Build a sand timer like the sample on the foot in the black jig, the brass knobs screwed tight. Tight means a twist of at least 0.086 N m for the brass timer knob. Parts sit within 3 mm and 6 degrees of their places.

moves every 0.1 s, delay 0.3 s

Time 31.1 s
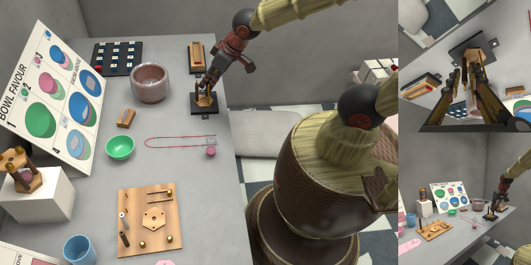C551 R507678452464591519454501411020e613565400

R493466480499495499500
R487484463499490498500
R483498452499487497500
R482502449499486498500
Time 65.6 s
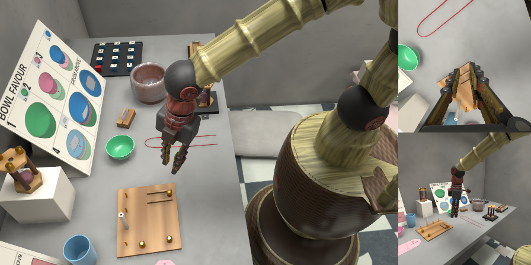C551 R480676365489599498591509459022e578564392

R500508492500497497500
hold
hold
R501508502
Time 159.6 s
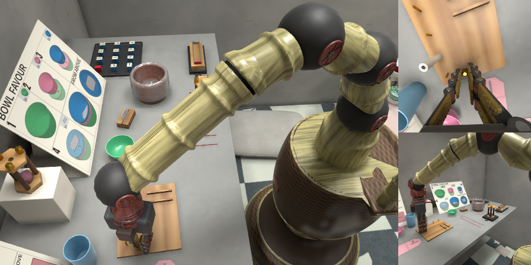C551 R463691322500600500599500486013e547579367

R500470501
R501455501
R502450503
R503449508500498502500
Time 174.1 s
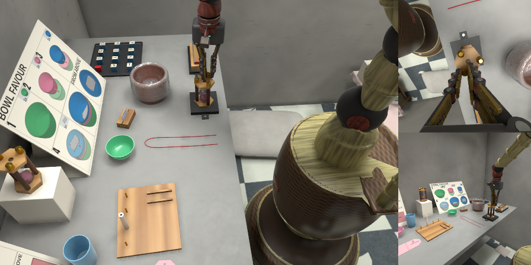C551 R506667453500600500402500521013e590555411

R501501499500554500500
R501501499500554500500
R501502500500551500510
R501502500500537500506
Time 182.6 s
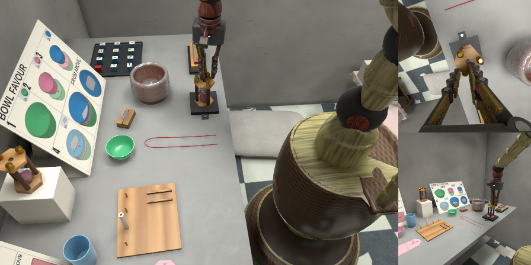C551 R506667453500600500400500495019e591555411

R501501500500446500500
R501500499500446500500
R501500499500446500500
R500501500500445501500
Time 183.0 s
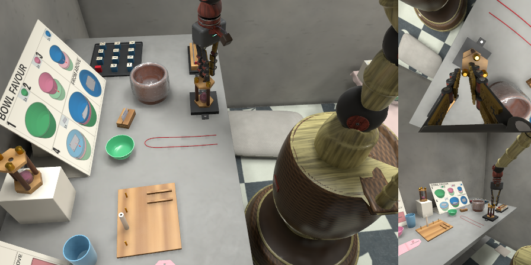C551 R506667453500600500435500424019e590555411

R500501500500446501500
R501501499500446500500
R501500499500446500500
R501500500500446500500
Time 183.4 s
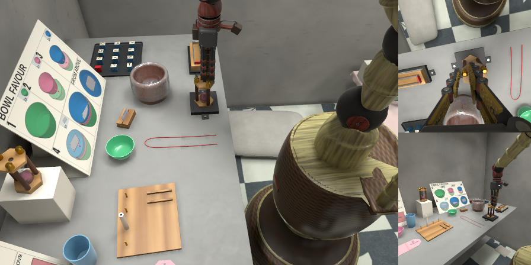C551 R506667453500600500502500400019e591555411

R501500500500446500500
R501501499500446500500
R501501499500446501500
R501501499500446501500
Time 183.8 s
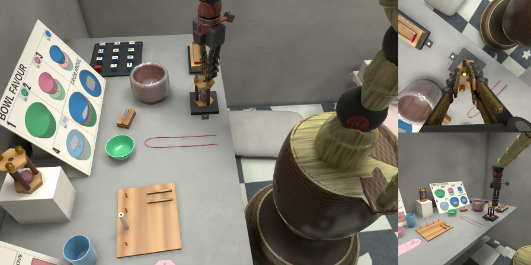C551 R506667453500600500575500433019e590555411

R501500500500446500500
R501500500500446500500
R501501499500449501490
R501501499500463501500
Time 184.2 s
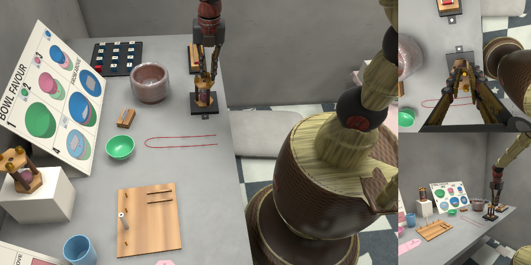C551 R506667453500600500598500520019e590555411

R501500499500479500500
R501500500500491500500
R501501500
hold
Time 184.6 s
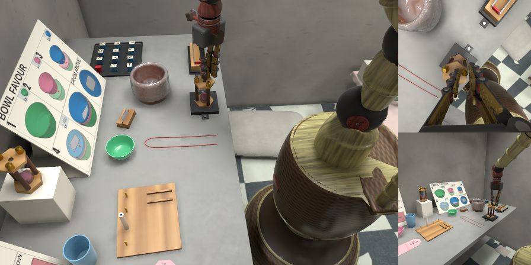C551 R506667453500600500569500572019e591555411

hold
R501501500500500500495
hold
hold
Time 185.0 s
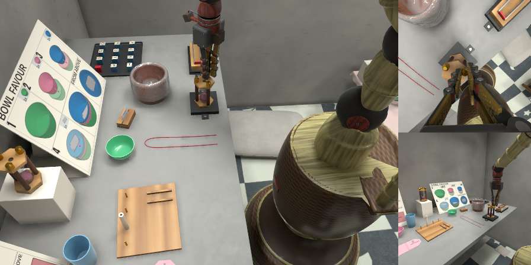C551 R506667453500600500563500578013e590555411

R501501499501523500500
R501501500501546500500
R501501500500554500500
R501501500500554500500
R501501500500554500500
R501501500500554500500
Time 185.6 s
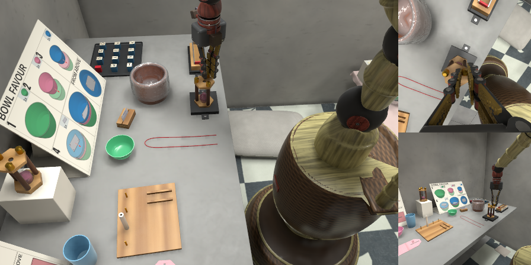C551 R506667453500600500594500534013e591555411

R501501500500554500500
R501501500500554500500
R501501500500554500500
R502501500500554500500
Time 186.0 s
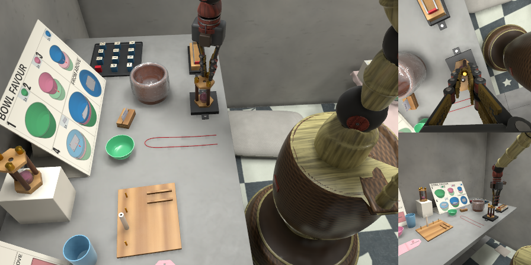C551 R506667453500600500589500454013e591555411

R502501499500554500500
R502501499500554500500
R501501499500554499500
R501501500500554499500
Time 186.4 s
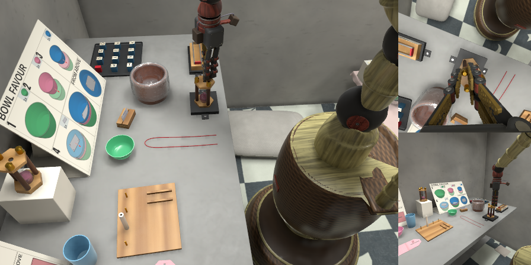C551 R506667453499600500527500404013e591555411

R501502500500554500500
R501501500500554501500
R502501499500554500500
R501501499500554500500
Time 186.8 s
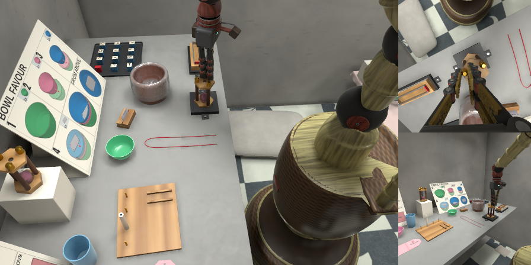C551 R506667453500600500448500415013e590555411

R501501499500554500500
R501501499500554500500
R501501499500555500500
R501502499500555500500
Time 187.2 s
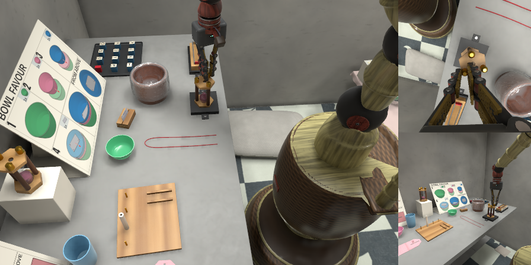C551 R506667453500600500402500480013e591555411

R501502499500554500500
R501501499500554500500
R501501499500554500500
R501501499500554500500
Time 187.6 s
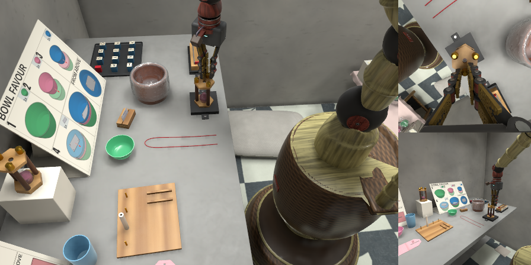C551 R506667453500600500414500551013e591555411

R501501499500554500500
R501501499500551500510
R501501499500537500506
R501501500500517500500
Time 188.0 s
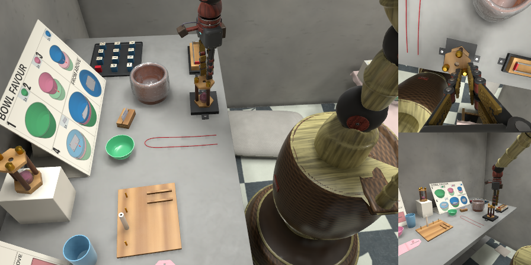C551 R506667453500600500478500598013e591555411

R501501500500486500500
R501501500500459500500
R501500499500447500500
R501500499500446500500
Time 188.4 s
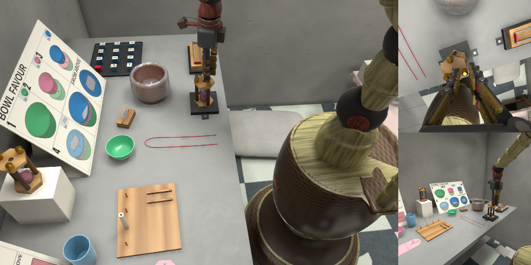C551 R506667453500600500512500599023e591555411

R501500500500446500500
R501501500500446500500
R501501500500446500500
R501501500500446500500
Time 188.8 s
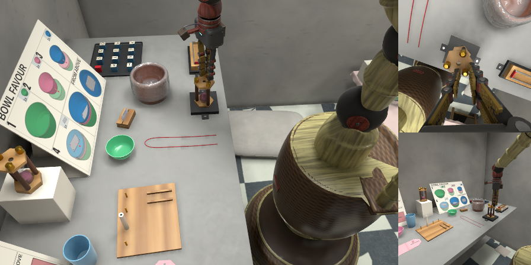C551 R506667453500600500436500577019e591555411

R501500500500446500500
R501500500500446500500
R501500500500446500500
R501501500500446500500
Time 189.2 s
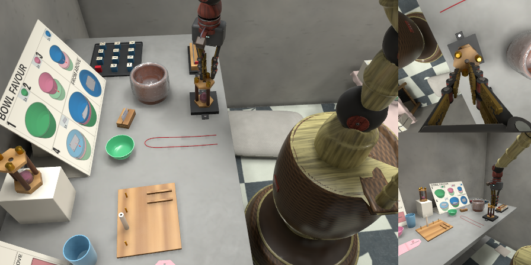C551 R506667453500600500400500506019e590555411

R501501500500446500500
R501501500500446500500
R501501499500446500500
R501500499500446500500
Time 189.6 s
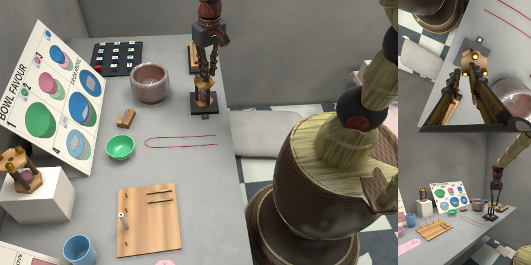C551 R506667453500600500428500431019e591555411

R500500500500446500500
R500500500500446500500
R501501500500446500500
R501501499500446500500
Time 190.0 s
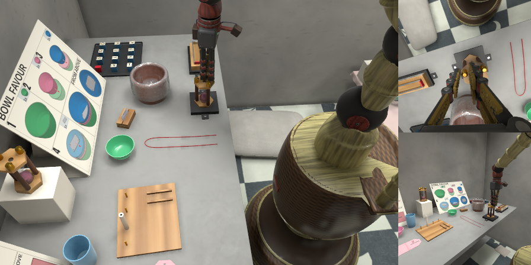C551 R506667453500600500502500400019e591555411

R501501499500446500500
R501501499500446500500
R501500500500446500500
R501500500500446500500
